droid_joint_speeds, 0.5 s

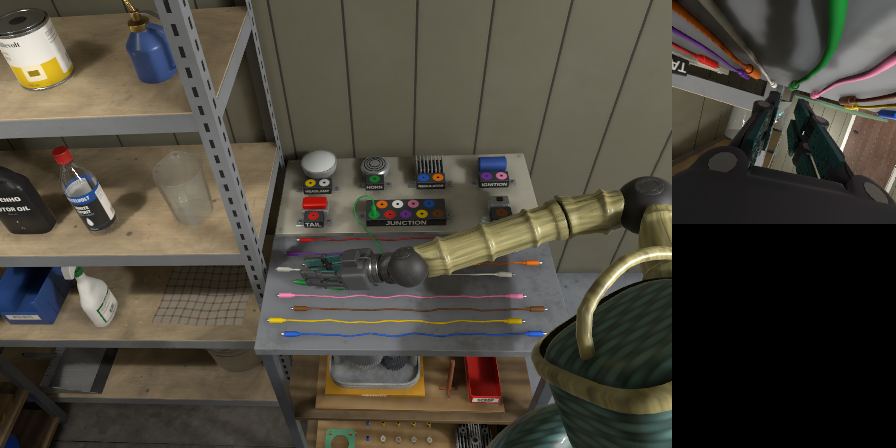R joints 90 22 77 111 11 23 80, 697 283 870, 39 87 -30, -92 40 -1, 21. Torso joints 509. Base. Camera -71 274 1845, 68 -5 -73, -17 -98 -9

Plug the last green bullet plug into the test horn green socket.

[-0.02, -0.04, 0.00, -0.05, -0.01, -0.03, -0.01, 0.81, 0.000, 0.000, 0.000, 0.000]
